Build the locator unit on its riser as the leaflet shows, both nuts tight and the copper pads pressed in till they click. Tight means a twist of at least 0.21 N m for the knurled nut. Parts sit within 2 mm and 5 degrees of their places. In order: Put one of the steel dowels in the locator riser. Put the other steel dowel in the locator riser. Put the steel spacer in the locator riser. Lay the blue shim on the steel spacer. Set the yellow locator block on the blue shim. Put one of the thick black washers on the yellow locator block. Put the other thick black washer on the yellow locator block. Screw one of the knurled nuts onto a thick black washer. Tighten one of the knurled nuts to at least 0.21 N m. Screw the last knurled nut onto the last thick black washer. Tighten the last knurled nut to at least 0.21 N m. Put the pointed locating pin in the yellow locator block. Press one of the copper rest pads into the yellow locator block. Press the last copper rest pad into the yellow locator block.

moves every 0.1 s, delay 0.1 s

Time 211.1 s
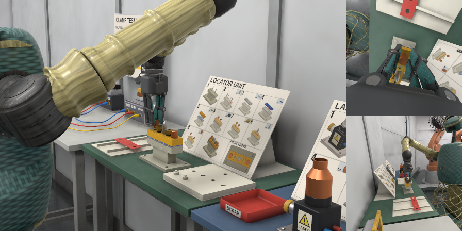C513 R488599672500600500586500551023e527496567

R500505500
R500506500
R500505500
R499503500
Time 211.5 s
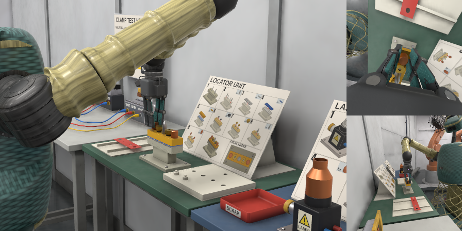C513 R489601672500600500586500551023e528497568

hold
hold
R500504500
R500506500
R500509500
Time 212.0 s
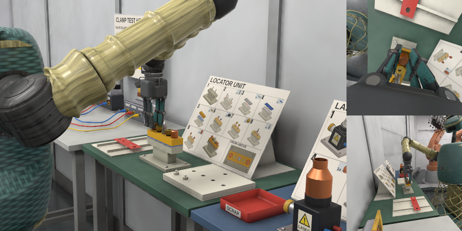C513 R488601672501600500586499551023e528497568

R500511500
hold
hold
R500507500
R500504500
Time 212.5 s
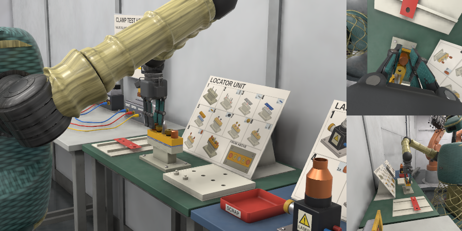C513 R488602672501600500586499551023e528497568

R500501500
R500498500
hold
hold
R499498500500500501517
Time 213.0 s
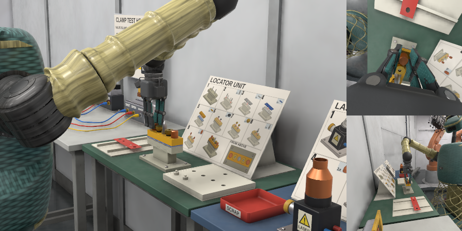C513 R488602672501600501586499551023e528497568

hold
R500492500
R500485500
R501472498
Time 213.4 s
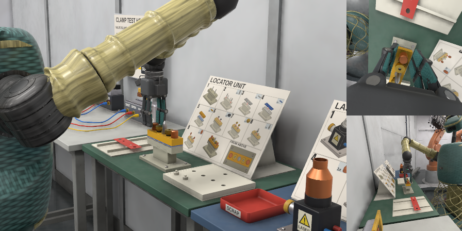C513 R488598672500600501586500551040e528496566

R503461494499500499530
R509458484
R515462474
R518468471
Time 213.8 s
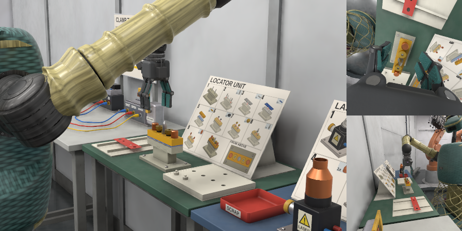C513 R492581665501600500586499551070e528489555

R516475475
R510483483
R505490490
R502496495
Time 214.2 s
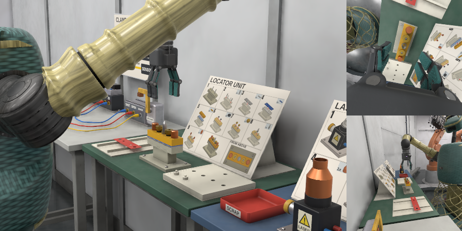C513 R497573657500600500586499551070e530486545

hold
R500500500
hold
hold
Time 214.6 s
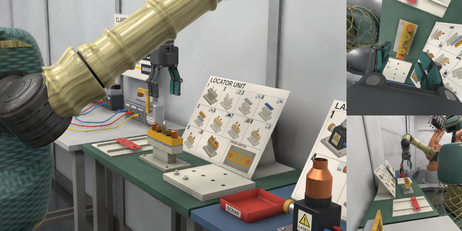C513 R497572656500600500586500551070e530486544

hold
hold
hold
hold
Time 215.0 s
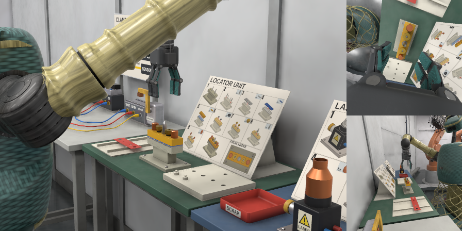C513 R497572656500600500586500551070e530486544

hold
hold
hold
hold
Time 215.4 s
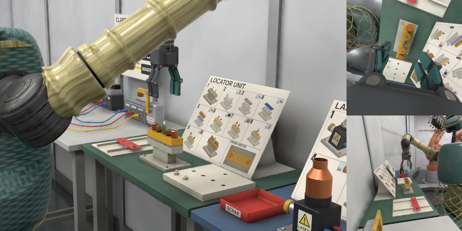C513 R497572656500600500586500551070e530486544

done
